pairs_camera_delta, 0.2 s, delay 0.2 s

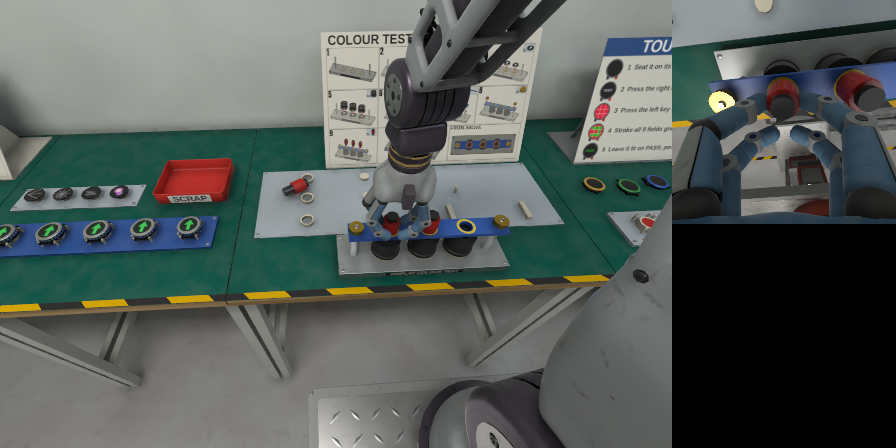R 104 4 546, 0 63 78, 100 2 -2, 26, tips 18 -22 147, 18 21 147, -18 14 144, -18 -12 144. Base. Head -4 51. Camera 546, 0 -63 -78

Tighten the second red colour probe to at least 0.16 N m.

position x=-13 y=-6 z=+5 rotation rx=+0.0 ry=+32.1 rz=+39.3 grip=-15 thumb thumb_x=+0 thumb_y=+3 thumb_z=-1 index index_x=+0 index_y=-3 index_z=-1 middle middle_x=+0 middle_y=-2 middle_z=-1 ring ring_x=+0 ring_y=+2 ring_z=-1 | base forward=+0 left=+0 turn_left=+0.0
